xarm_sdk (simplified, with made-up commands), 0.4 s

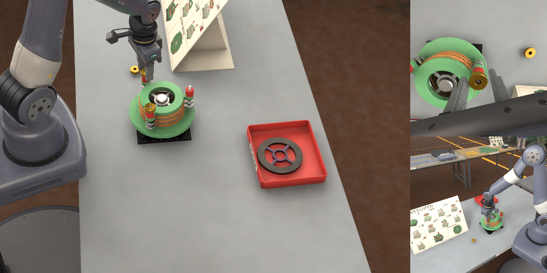R 404 105 943, 1 0 -100, -4 100 0, 37. Base. Camera -95 -1137 2277, 31 56 -77, 90 -44 5
arm.set_servo_cartesian([403.8, 105.2, 942.6, -179.8, 0.6, -177.5])
arm.set_gripper_position(283)
base.move(0.0, 0.0, 0.0)

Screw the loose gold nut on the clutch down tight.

arm.set_servo_cartesian([403.4, 105.3, 942.5, -179.8, 0.5, -177.5])
arm.set_gripper_position(1)
base.move(-0.2, 0.1, 0.0)
